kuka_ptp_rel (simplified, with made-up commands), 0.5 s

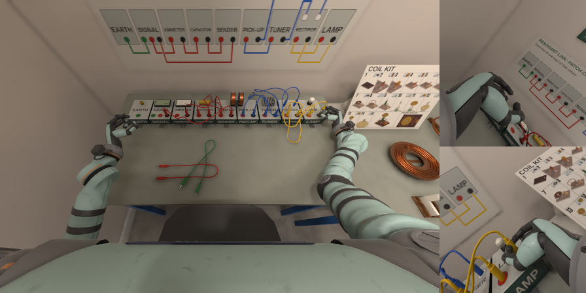R joints 33 18 56 50 95 -61 6, 602 -473 70, 70 70 -10, 71 -71 0, 0, tips 17 29 90, 16 46 91, 5 38 52. L joints -15 24 4 130 15 -23 112, 434 291 200, 76 -65 0, -65 -76 -1, 11, tips 15 -23 90, 14 -57 91, 5 -37 62. Torso joints 285. Base. Head 0 55. Camera 105 -1 577, 50 0 -86, 0 -100 0

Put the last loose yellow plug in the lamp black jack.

R: PTP_REL {A1 -1.04, A2 0.06, A3 -2.03, A4 2.43, A5 -3.79, A6 1.26, A7 2.61}
R: GRIP(0.0)
L: PTP_REL {A1 0.04, A2 -0.03, A3 -0.02, A4 0.01, A5 -0.01, A6 -0.07, A7 0.00}
L: GRIP(11.5)
